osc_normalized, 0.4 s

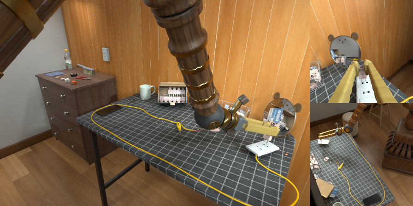R 918 667 115, 90 24 -37, 26 -97 -2, 15. Camera 411 52 520, 8 91 -40, 100 -9 -2

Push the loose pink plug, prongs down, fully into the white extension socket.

[0.006, -0.001, -0.029, -0.024, -0.018, 0.032, 1.00]
